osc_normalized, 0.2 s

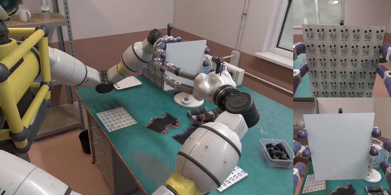R 757 91 470, -20 98 0, 98 20 0, 197, tips 29 -111 235, 29 111 235, -29 112 235, -29 -112 235. L 741 150 491, 22 -98 0, -98 -22 0, 179, tips 29 104 236, 29 -100 236, -29 -101 235, -29 103 235. Camera 468 -819 854, 10 87 -49, 99 -10 1

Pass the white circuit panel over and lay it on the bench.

[0.048, -0.230, -0.003, 0.000, 0.000, 0.000, -0.95, 0.000, 0.000, 0.000, 0.000, 0.000, 0.000, 0.000, 0.000, 0.000, 0.000, 0.000, 0.000, -0.098, 0.107, -0.147, 0.157, 0.051, 0.020, -0.62, 0.000, 0.000, 0.000, 0.000, 0.000, 0.000, 0.000, 0.000, 0.000, 0.000, 0.000, 0.000]
